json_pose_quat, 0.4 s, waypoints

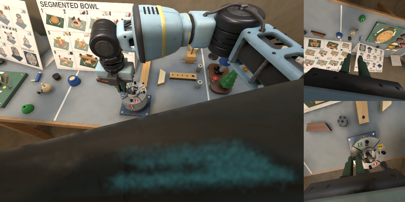R 424 17 123, -1 0 -100, -35 -94 0, 9. L 467 380 315, 58 -1 -82, 30 94 19, 21. Base. Head -15 60. Camera 109 -17 541, 48 -13 -87, -26 -97 0
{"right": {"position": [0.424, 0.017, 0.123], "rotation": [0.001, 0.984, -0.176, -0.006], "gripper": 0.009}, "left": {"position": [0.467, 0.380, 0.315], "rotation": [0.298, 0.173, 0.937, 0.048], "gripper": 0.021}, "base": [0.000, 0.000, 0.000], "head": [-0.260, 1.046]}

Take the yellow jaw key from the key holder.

{"right": {"rotation": [0.000, 0.984, -0.177, -0.004], "gripper": 0.024}}
